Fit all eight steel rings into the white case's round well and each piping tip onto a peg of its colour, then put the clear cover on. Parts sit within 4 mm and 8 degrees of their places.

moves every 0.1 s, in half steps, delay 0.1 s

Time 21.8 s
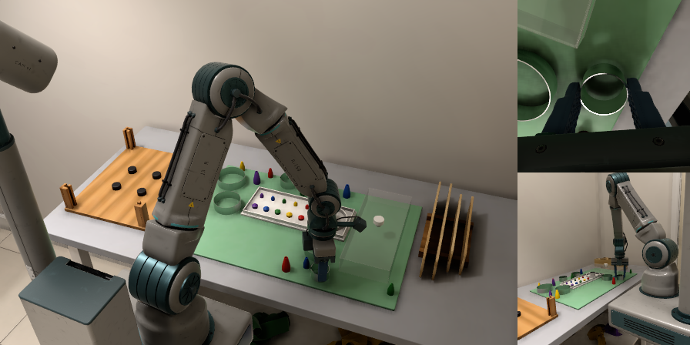C536 R529747487500600500506500400045e478617481

R510438556
R517452584
R520472597
R524488605
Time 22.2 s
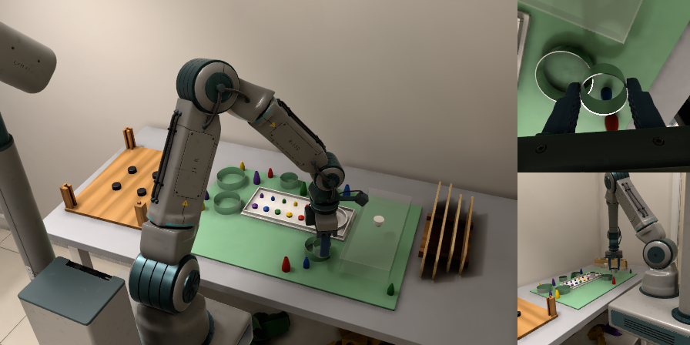C536 R531736499500600500506500400045e472615481

R524494607
R522498606
R522502606e505546556
R521508602
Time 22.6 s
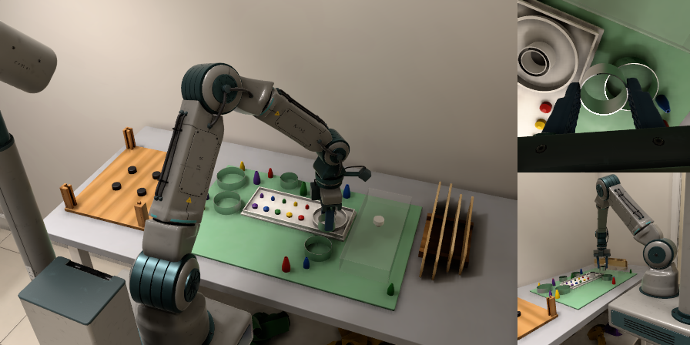C536 R535735518500600500506500400045e472622491

R519512593
R513514567
R509514539
R504508517
